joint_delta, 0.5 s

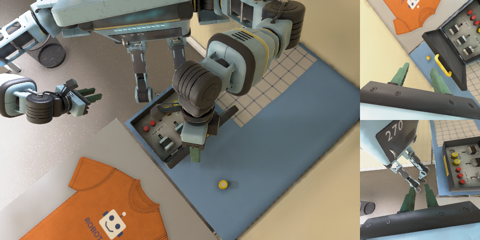R joints 116 63 -82 121 -46 85 -77, 332 -189 985, -49 49 -72, 70 71 1, 25. L joints 149 27 -90 78 -81 94 -55, 598 146 1177, 35 -3 -94, -89 29 -34, 56. Torso joints 380. Base. Camera 751 135 1829, -33 -4 -94, 8 99 -7

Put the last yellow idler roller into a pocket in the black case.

R499500499500499499499500 L424547468480511426660500 B500500500
